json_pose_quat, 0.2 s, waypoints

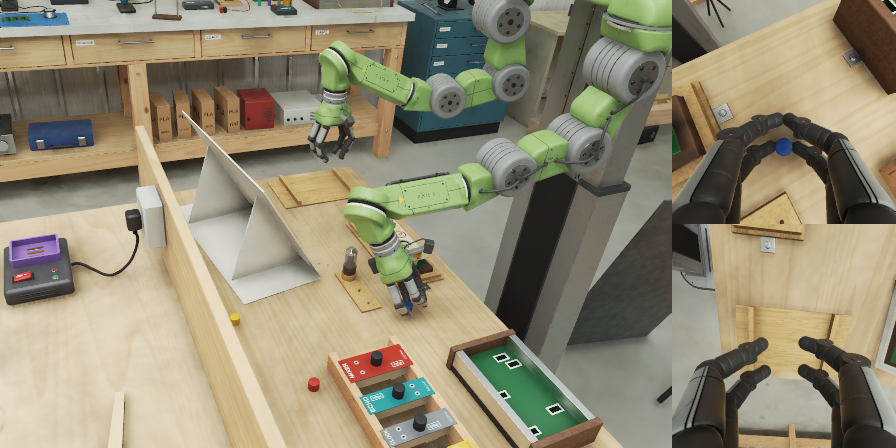R 479 -285 125, 0 0 -100, 99 13 0, 33, tips 18 -24 146, 18 24 147, -18 24 147, -18 -24 147. L 500 225 26, -44 24 -87, 49 87 0, 0, tips 18 5 147, 18 -8 147, -18 -17 147, -18 17 146. Base. Camera 1110 1011 837, -38 -75 -54, -91 41 8
{"right": {"position": [0.479, -0.285, 0.125], "rotation": [0.001, -0.661, -0.750, -0.002], "gripper": 0.033, "thumb": [0.018, -0.024, 0.146], "index": [0.018, 0.024, 0.147], "middle": [-0.018, 0.024, 0.147], "ring": [-0.018, -0.024, 0.147]}, "left": {"position": [0.500, 0.225, 0.026], "rotation": [0.250, -0.246, -0.934, -0.064], "gripper": 0.000, "thumb": [0.018, 0.005, 0.147], "index": [0.018, -0.008, 0.147], "middle": [-0.018, -0.017, 0.147], "ring": [-0.018, 0.017, 0.146]}, "base": [0.000, 0.000, 0.000]}

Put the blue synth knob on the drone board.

{"right": {"position": [0.479, -0.284, 0.126], "rotation": [0.002, -0.597, -0.802, -0.001], "thumb": [0.018, -0.025, 0.146], "ring": [-0.018, -0.023, 0.147]}, "left": {"position": [0.498, 0.221, 0.049], "rotation": [0.249, -0.253, -0.932, -0.070], "thumb": [0.018, 0.002, 0.146], "index": [0.018, -0.003, 0.144], "middle": [-0.018, -0.011, 0.145], "ring": [-0.018, 0.013, 0.145]}}
